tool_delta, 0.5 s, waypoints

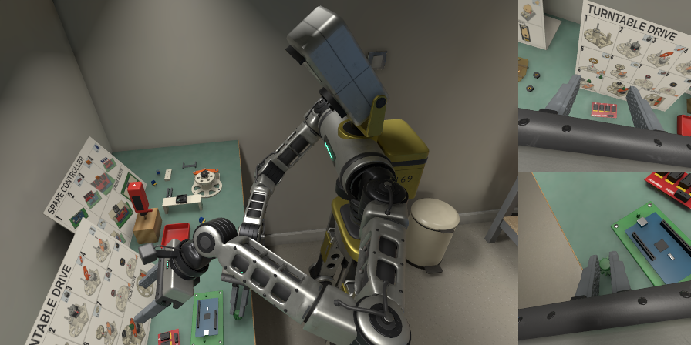R -108 856 486, -19 69 -69, -96 1 27, 15. L -255 575 357, -74 66 -13, -17 0 99, 66. Base. Camera 902, -3 61 79, 100 6 0

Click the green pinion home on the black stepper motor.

R428595354474501525485 L500500500 B500500500
